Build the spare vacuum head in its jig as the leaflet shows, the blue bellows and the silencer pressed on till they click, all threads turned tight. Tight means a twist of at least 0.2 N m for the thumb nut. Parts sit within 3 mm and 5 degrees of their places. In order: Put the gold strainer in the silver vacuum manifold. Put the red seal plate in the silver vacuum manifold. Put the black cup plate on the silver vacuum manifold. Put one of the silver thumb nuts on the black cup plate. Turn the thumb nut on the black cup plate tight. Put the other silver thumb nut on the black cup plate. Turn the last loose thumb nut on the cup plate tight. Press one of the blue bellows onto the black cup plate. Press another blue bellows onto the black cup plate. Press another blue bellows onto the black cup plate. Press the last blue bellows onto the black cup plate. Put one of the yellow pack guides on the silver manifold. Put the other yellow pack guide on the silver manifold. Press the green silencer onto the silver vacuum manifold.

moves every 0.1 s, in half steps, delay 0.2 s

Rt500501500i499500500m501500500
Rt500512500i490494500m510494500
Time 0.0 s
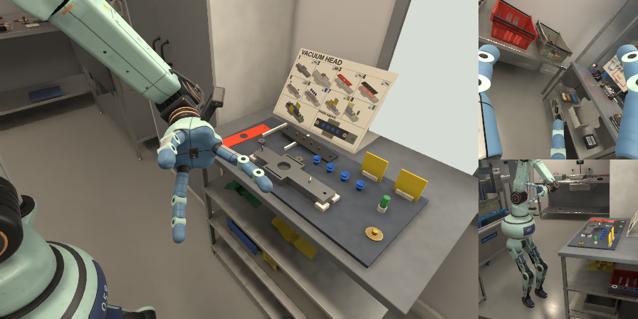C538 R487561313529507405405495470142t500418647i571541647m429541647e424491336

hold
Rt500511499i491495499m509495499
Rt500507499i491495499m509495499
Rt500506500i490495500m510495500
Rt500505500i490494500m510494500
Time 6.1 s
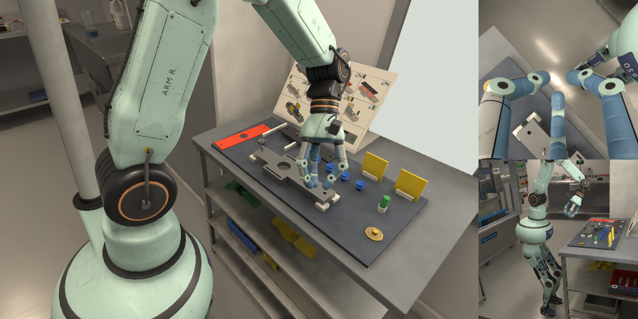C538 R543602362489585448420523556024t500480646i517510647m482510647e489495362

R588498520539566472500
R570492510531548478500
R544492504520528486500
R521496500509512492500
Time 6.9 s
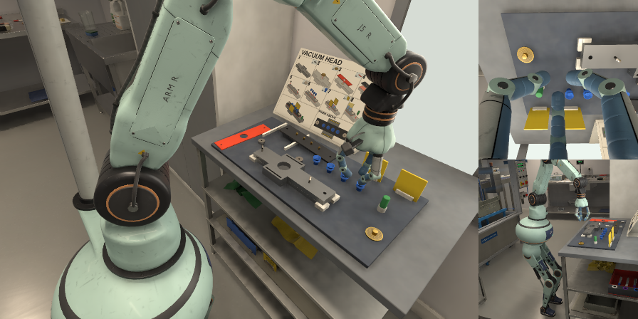C538 R569604372500600500486500599024t500480646i517510647m482510647e496497355

hold
R505510496
R513522489
R526538478
R537552468
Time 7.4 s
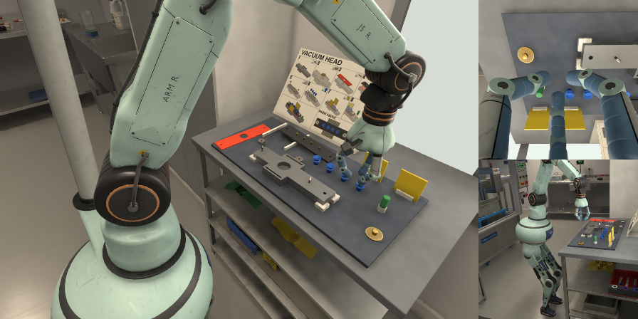C538 R569605371500600500486500599024t500480646i517510647m482510647e496497355

R544564463500498500500
R546568459
R541564464
R534554469
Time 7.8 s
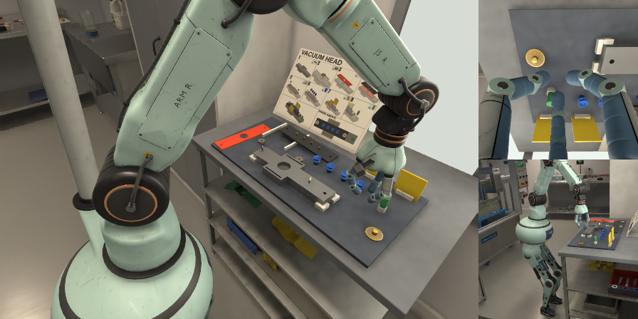C538 R576616365500600500485500599024t500480646i517510647m482510647e506503354

R524536477
R515522486
R507512495
R503504499
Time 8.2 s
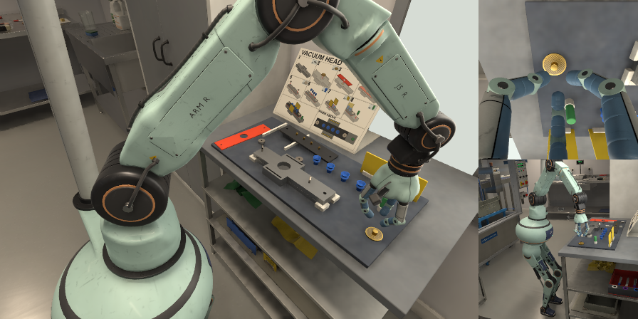C538 R584627358499600500485500599024t500480646i517510647m482510647e516511352

hold
hold
R498512499
R497526501
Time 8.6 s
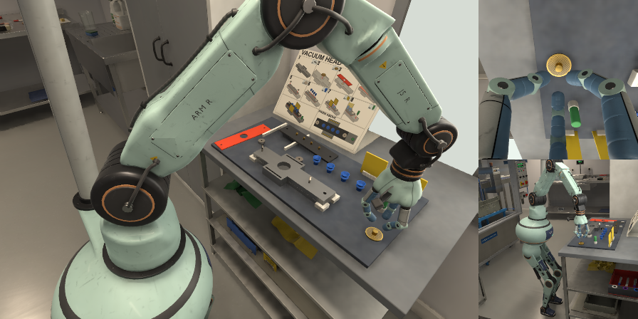C538 R585629357500600500485500599024t500480646i517510647m482510647e517512352

R497536501
R498538499501498498500
R500532500
R500526500
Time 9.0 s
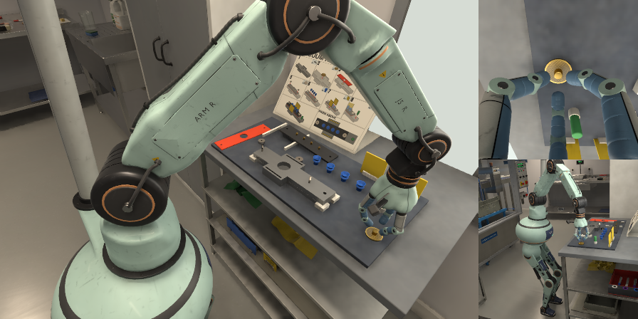C538 R584635357500600500485500599024t500480646i517510647m482510647e519514352

R500518500
R500510500
hold
hold
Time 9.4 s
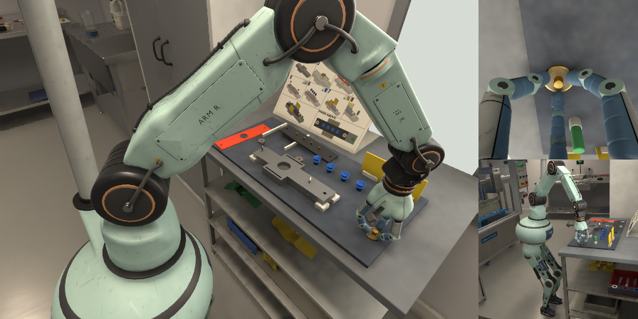C538 R585640357501600500484500599024t500480646i517510647m482510647e521517352

Rt500505500i495498500m505497500
hold
Rt500505500i495497500m505497500
Rt500505500i495497500m505497500
Rt500505500i495497500m505497500
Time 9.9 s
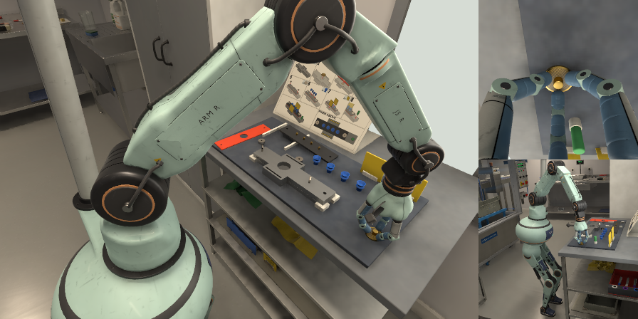C538 R584640357501600500484500599017t500483647i515508647m485508647e521517353

Rt500505500i495497500m505497500
Rt500502499i497498498m503499498
Rt500505497i493496496m507497496
Rt500508495i489494493m511494493
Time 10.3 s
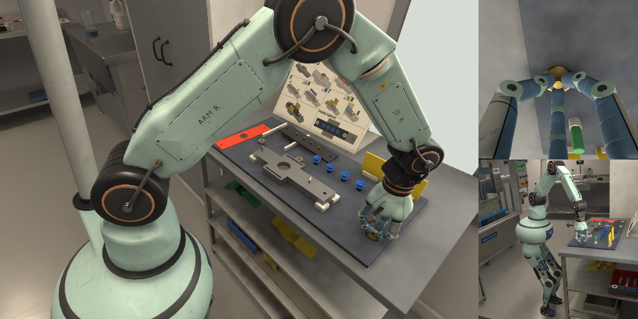C538 R584639357501600500484500599009t500487647i511507648m489506648e521517353

Rt500509495i488493493m512493493
hold
hold
R500496500
R500490500
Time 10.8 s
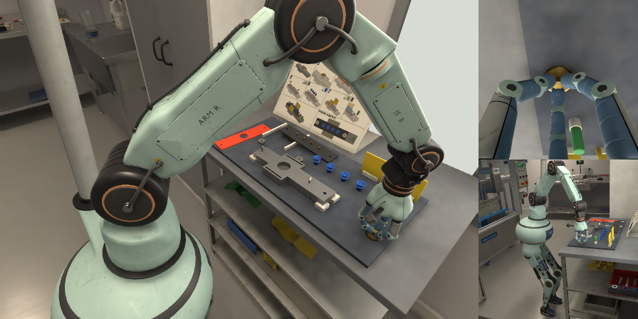C538 R584640357501600500484500599008t500488646i510506647m490505647e521517353

R500482500
R498474503
R485470519
R466470540
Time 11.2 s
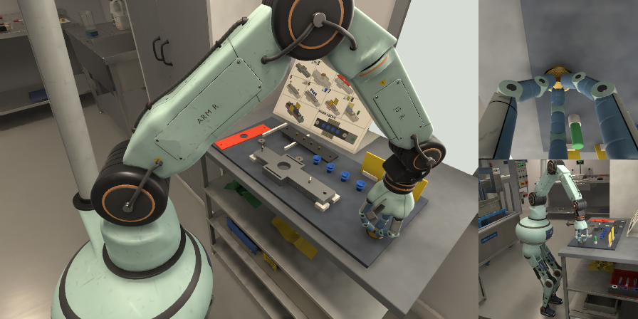C538 R584637357501600500484500599008t500488646i510506647m490505647e521516352

R452470560
R441472572
R438474577
R435476578
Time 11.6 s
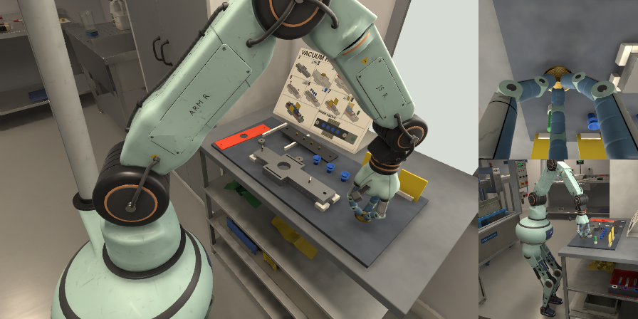C538 R578631365501600500484500599007t500488646i510506647m490505647e514510356

R435478578
R437480579502500501500
R436484581
R435486578
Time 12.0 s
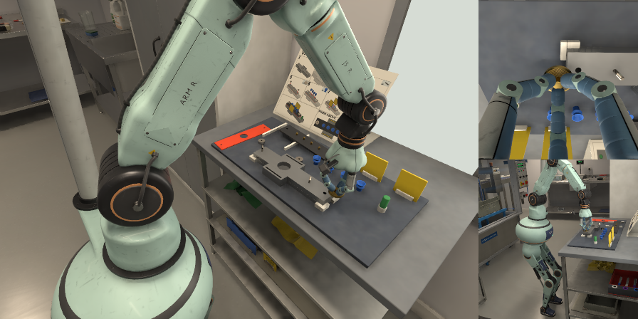C538 R564626382501600500484500599007t500488646i510506647m490505647e504504362

R434490580502500501500
R433494582
R436502581
R439508576
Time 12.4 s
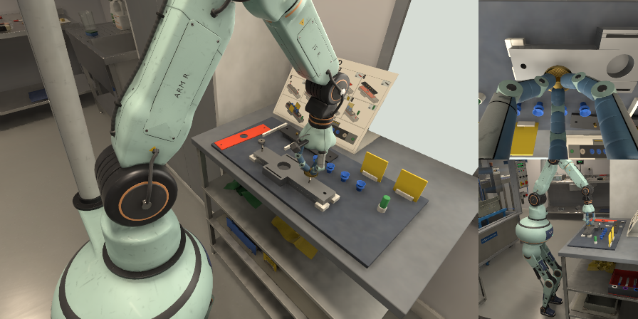C538 R550623400502600501484500599007t500488646i510506647m490505647e495500367

R447522564
R461530549
R477532528
R491524511
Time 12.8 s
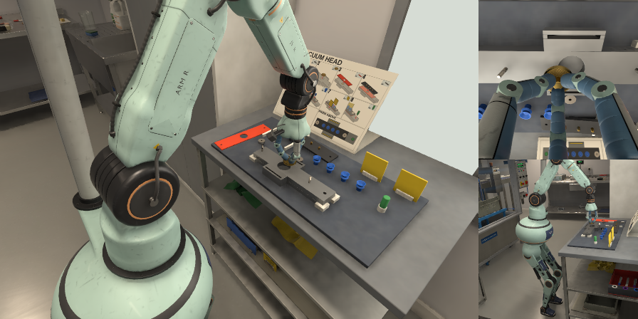C538 R536626417501600501484500599007t500488646i510506647m490505647e491501374

R497514501
hold
R500500500
hold
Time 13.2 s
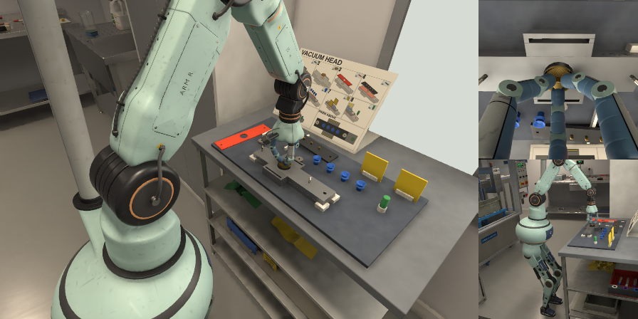C538 R534630420501600501484499599007t500488646i510506647m490505647e492503378

R500502500501500498500
R500504500
R500508500
R500510500502502501500i490492493
R500510500
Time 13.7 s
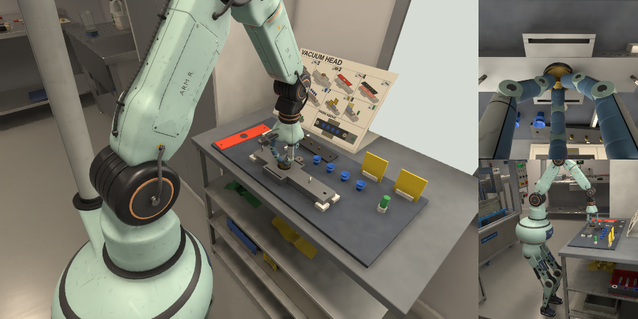C538 R534631420502600502484499599007t500488646i510506647m490505647e492503378

R500508500500500500500
R500508500
hold
R500502500
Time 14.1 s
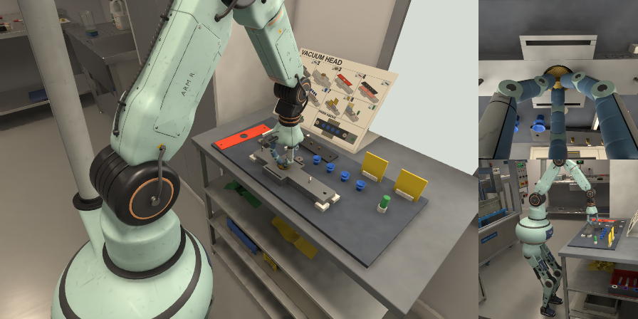C538 R534633420501600502485498599007t500488646i511505646m490505647e493504378

hold
hold
R500506500
R500510500
R500510500i489494494m510494494
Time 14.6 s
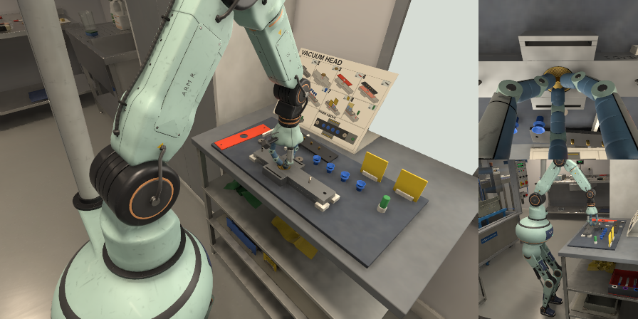C538 R534634420501600502485498599007t500488646i511505646m490505647e494505379

R500508500t500506497i492495496m508495496
Rt500502499i497498499m503498499
Rt500499500i501500500m499501500
Rt500497500i503501500m497502500
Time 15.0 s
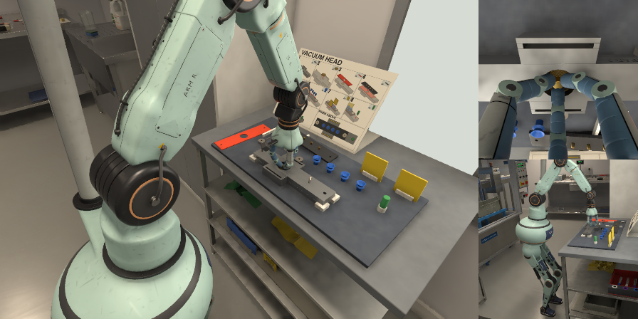C538 R534636420501600502485498599008t500487646i511506646m490505646e495506380

Rt500497500i503502500m496502500
Ri502502499
Rt500498500i502502500
Rt500498500m496502501
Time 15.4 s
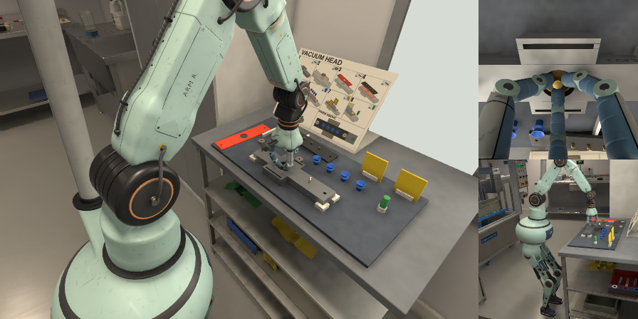C538 R534636420502600502485498599011t500485646i513506646m489506646e495506380

Rt500495500i504503501m493505501
R502496501t500494501i505504501m491506502
R502490501t500493501i506505501m491506502
R502478501t500493502i505505502m491506503
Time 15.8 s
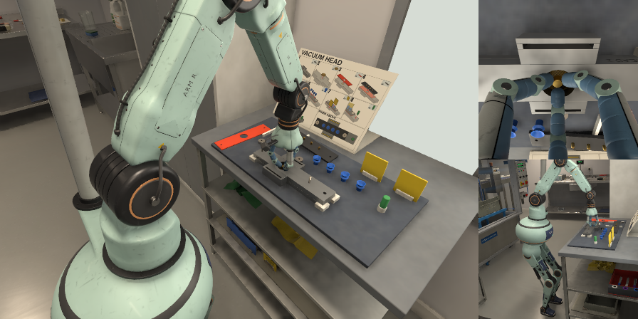C538 R534636420501600502485498599012t500484645i513506646m489506645e495506380

R500468500
R500462500t500501500i498499499m501499499
R500462500t500506498i492495497m509495497
R500470500t500502499i497498498m504498498
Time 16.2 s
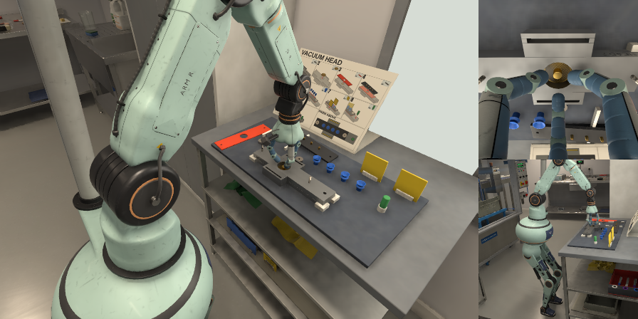C538 R534630420502600502485498599029t500477647i519511647m479512648e493503378

R500480500t500504499i495497498m506497498
R500490500t500500501i501500500m500500501
Rt500503499i496498499m504497499
Rt500499501i503502502m497501502
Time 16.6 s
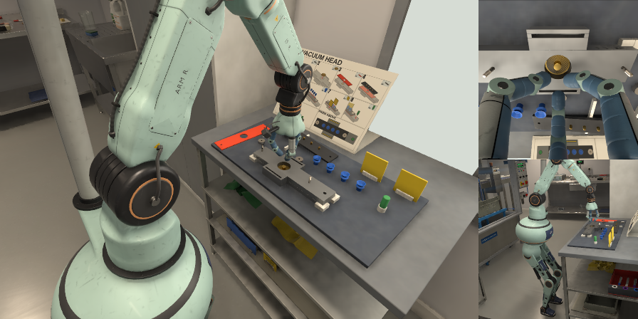C538 R534625420502600502485498599019t500481646i514508645m485509645e490501375

hold
Rt500498501i504502502
Rt500490504i510505504m491506504
Rt500474506i524514506m474515506
Rt500456505i544525503m461523503
